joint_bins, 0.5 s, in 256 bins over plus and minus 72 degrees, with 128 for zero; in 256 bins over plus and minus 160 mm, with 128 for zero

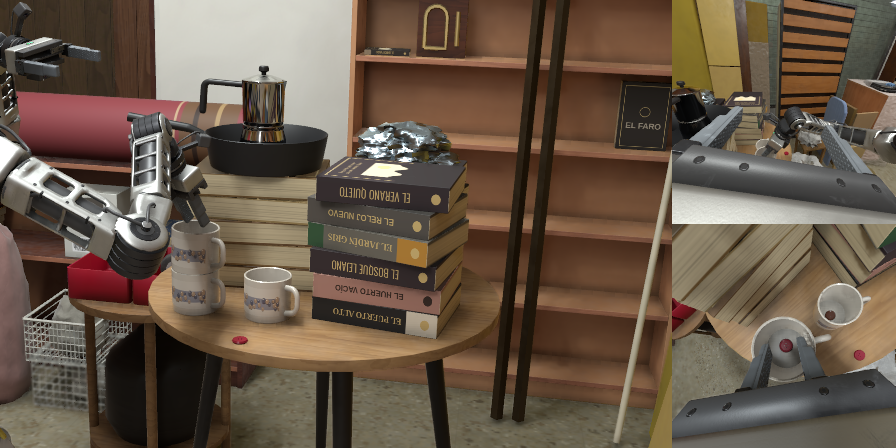R joints 48 44 -38 121 -130 99 41, 475 -198 193, 49 8 -87, 16 -99 0, 36. L joints 63 25 -24 141 -114 70 21, 327 -10 482, 41 -91 -7, -90 -39 -17, 110. Torso joints 388. Camera -440 -1627 652, 65 72 -27, 75 -66 3

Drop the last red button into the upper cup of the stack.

101 159 149 141 130 114 144 115 128 128 128 128 128 128 128 255 128
